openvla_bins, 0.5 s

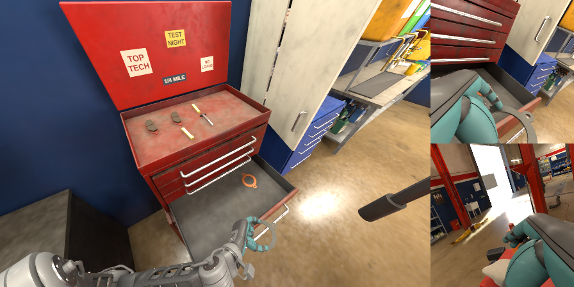R 586 396 111, 67 5 74, 68 37 -64, 96, tips 15 -12 123, 21 106 124, 4 106 125, -13 107 122. L 161 318 509, 82 35 46, 9 71 -70, 47, tips 16 -4 125, 16 -87 126, 6 -45 63, -11 -43 56. Base. Head 38 45. Camera 860, 0 -71 -71

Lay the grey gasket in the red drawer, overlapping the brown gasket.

128 128 128 128 128 128 255 128 128 128 128 128 128 128 128 128 128 128 128 126 113 170 128 112 112 84 128 128 128 128 128 128 128 128 128 128 128 128 128 128 128 128 128
